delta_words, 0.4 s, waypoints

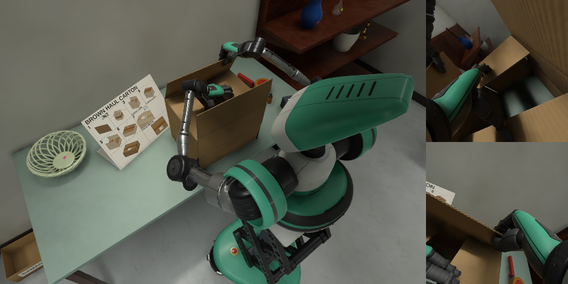R 50 717 1003, -31 93 19, -54 -34 77, 0, tips 16 39 124, 21 53 126, 4 53 126, -12 53 121, -27 61 109. L 29 840 846, 9 99 13, -80 15 -58, 96, tips 15 35 107, 21 -128 108, 4 -129 109, -13 -129 106, -30 -122 87. Base. Camera 1104, 0 80 60, 100 -1 0

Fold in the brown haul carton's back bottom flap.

R right 15 down 25 near 20 tipaway 2 tipleft 1t501516494i499490496m500493497r500498499l500499500 L left 9 up 76 near 16 tipnear 4 ccw 11 tipleft 3t500487508i500506504m500504502r500505505l501502503 B500500500
